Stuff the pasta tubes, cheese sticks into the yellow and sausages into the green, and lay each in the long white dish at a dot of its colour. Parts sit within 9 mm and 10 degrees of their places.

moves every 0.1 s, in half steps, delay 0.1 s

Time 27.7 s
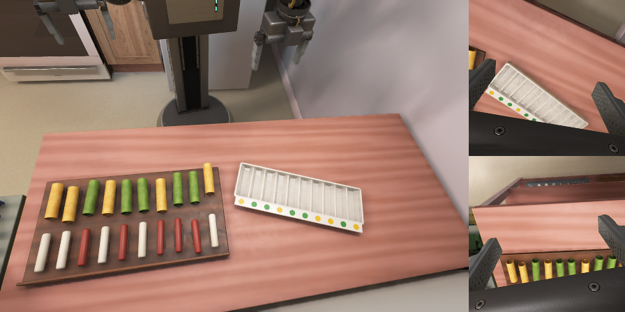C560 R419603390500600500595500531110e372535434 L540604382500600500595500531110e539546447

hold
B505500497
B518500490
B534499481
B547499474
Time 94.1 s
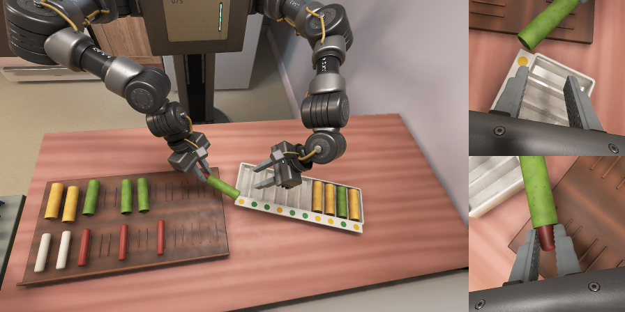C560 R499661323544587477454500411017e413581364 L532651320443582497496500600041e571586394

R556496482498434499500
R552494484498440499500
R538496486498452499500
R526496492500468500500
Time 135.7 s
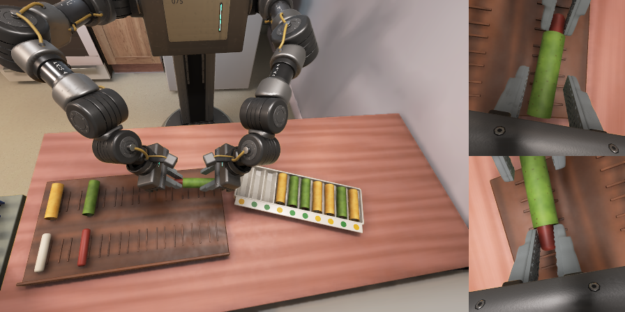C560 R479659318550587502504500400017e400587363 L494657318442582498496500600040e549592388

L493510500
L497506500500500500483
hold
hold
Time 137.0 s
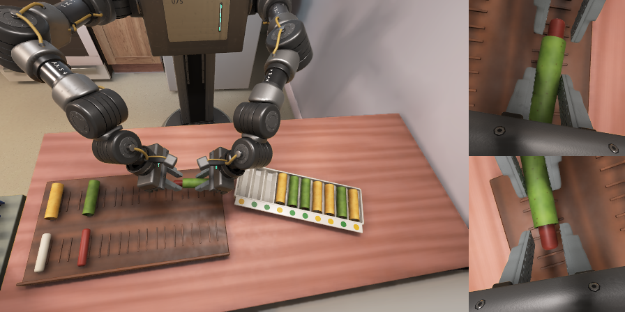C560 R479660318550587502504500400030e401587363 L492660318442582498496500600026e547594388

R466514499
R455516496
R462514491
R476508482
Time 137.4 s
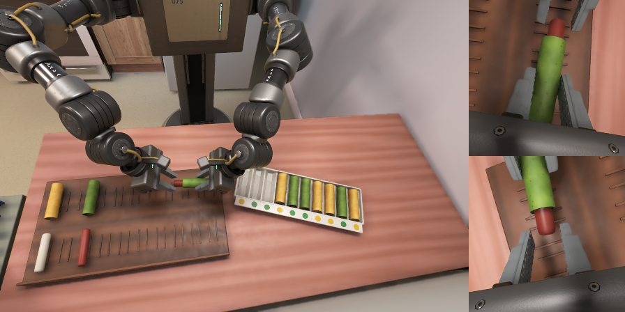C560 R473662318550587502504500400030e396588364 L492660318442582498496500600026e547594388

R492502477
R505500476
R515500484
R523498492
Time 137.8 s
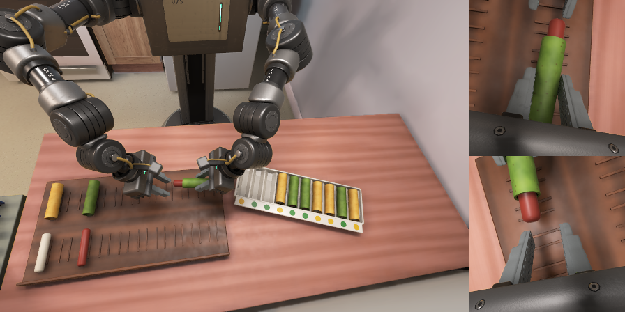C560 R471663314550587502504500400030e397589363 L492660318442582498496500600026e547594388

R530498500
R532498501
R533498503
R533498503
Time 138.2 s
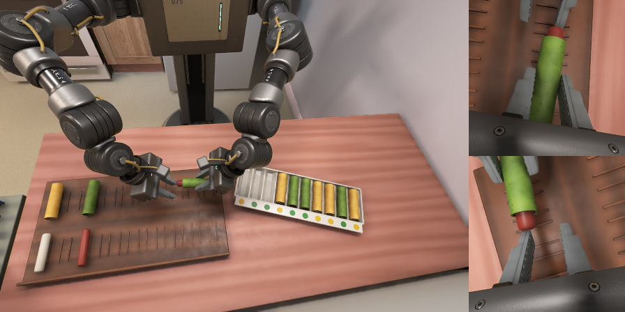C560 R476663313550587502504500400030e402589363 L492660318442582498496500600026e547594388

R519496502 L510500500
R493498500 L524498501500498500500
R454498488500512500500 L546496502500486500500
R421500475500530500500 L562492501500466500500
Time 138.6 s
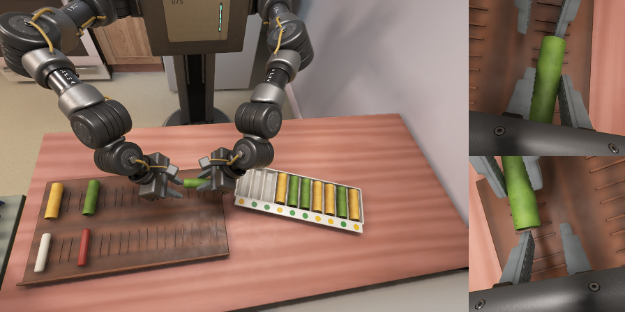C560 R479662313550587502504500400030e405589362 L494660318442582498496500600026e549594388

R397500460500548500500 L576490502501448498500
R385500453500558500500 L583486503500438500500
R379502448500564500500 L589484505500434500500
R376502449500566500500 L589484505500434500500
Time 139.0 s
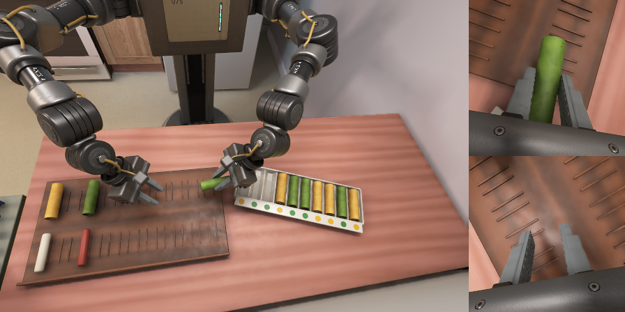C560 R462662306549587489478500402030e390591365 L506659318446582482468500595026e568590392

R377500447500566500500 L589486505500434500500
R374502448500566500500 L589488505500434500500e569482537
R376502449500564500500 L591488506500434500500e559484535
R373502449500564500500 L591486506501434498500e546480532
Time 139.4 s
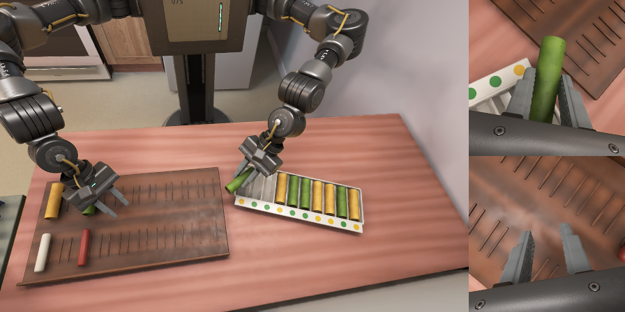C560 R438663297540587470439500420030e377593369 L523656319458582460431500572026e586589399

R372500451500566500500 L591488506500436500500
R373500452499566502500 L585490507500438500500
R378502453499564502500 L572490507500448500500
R384502455499560502500 L554492505501462498500
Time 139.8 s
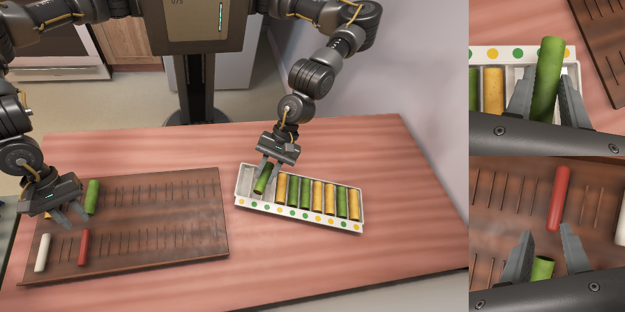C560 R414663287524587456412501453030e370595372 L540654321478582447407500537026e594586405

R404508465500548500500 L532496504501478498500
R437518477500530500500
R473522490500514500500
R491514496
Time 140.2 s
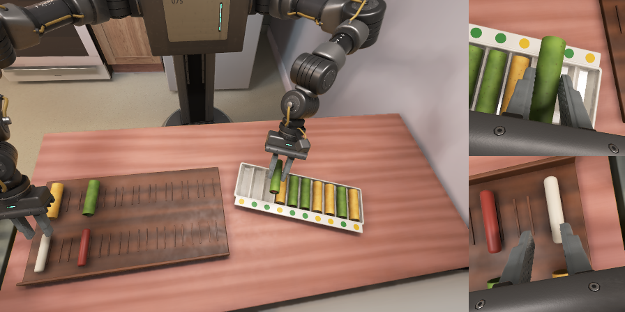C560 R396665280509587451401501483030e370597372 L548653321489582444402500520026e595585406

R498504499499502502500
hold
R502498501
hold
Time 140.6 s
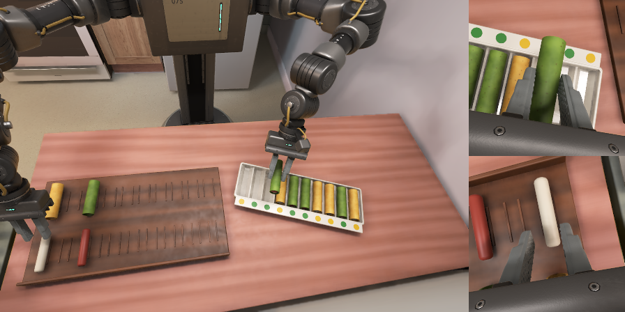C560 R395667280507587450401500486030e370598372 L548653321489582444402500520026e595584406

hold
hold
R502498501
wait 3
R500508500 L502510501
R500516500 L502524504
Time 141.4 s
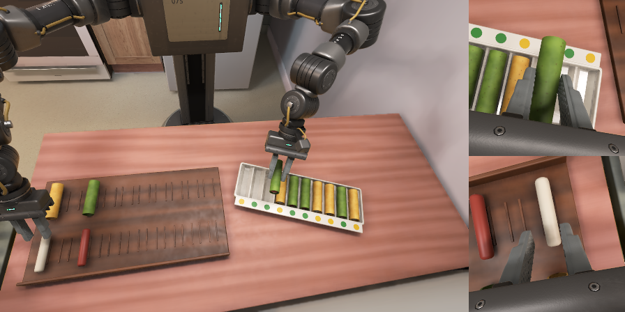C560 R395666280507587450401500486030e370597372 L548653321489582444402500520026e595584406

R498522499 L502550507
R498522499 L501570508
R498520499 L501580508
R498522499e505502496 L501574506
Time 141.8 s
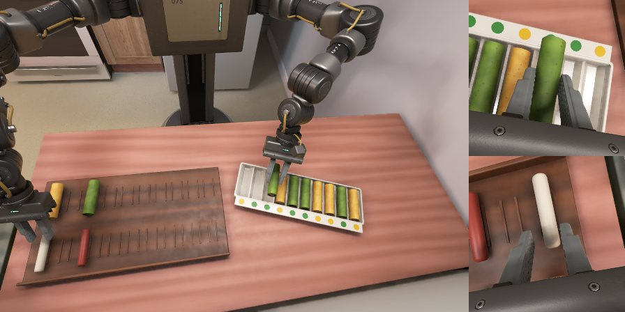C560 R395670280507587450401500486030e370599372 L548663322489582444402500520026e596589405

R496520499e502506497 L500556503
R497520500e504508495 L500538500
R497514500 L500520500
R500510500500500500484 L499512502500500500505
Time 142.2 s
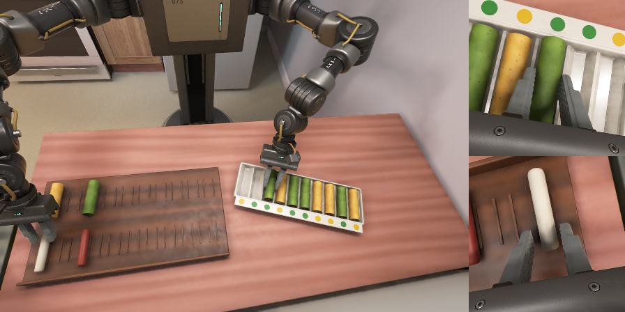C560 R394674279507587451401500486030e370601371 L548673323489582444402500520026e597596404

hold
hold
L502500501
R500498500
R500486500
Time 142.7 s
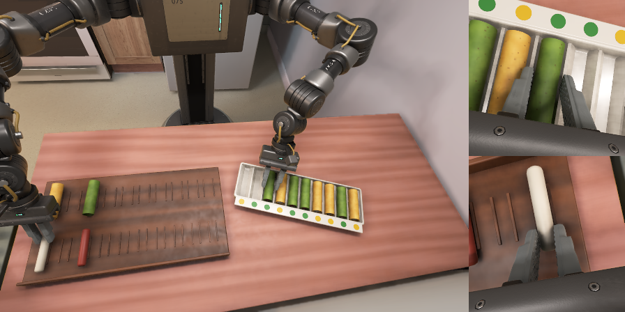C560 R394675279507587451401500486018e371601371 L548674323489582444402500520031e597598404

R499470504 L500498500
R502450521 L500490500
R501442546 L500476500
R501454581 L500454500
